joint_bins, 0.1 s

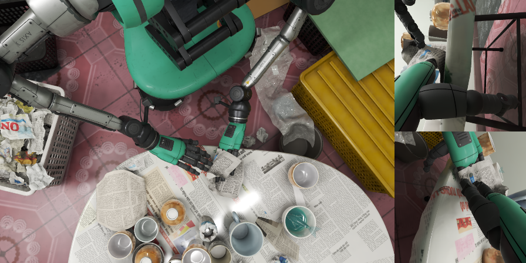R joints -12 72 -18 115 140 13 -118, 417 -307 415, 35 -18 -92, 68 72 12, 30, tips 55 104 75, 27 143 97, 4 154 102, -18 145 98, -40 123 85. L joints 59 6 -97 62 -67 -34 72, 531 -153 370, 77 -8 -63, -16 93 -32, 96, tips 83 -8 103, 24 -142 98, 4 -151 105, -17 -143 100, -37 -117 92. Torso joints 37. Camera 495 -291 1375, -12 9 -99, 58 81 0

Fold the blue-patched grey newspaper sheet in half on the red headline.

128 128 128 128 128 128 128 79 128 128 128 128 128 128 128 128 128 128 128 128 128 128 128 128 128 127 128 126 125 124 255 128 128 128 128 128 128 128 128 128 128 128 128 128 128 128 128
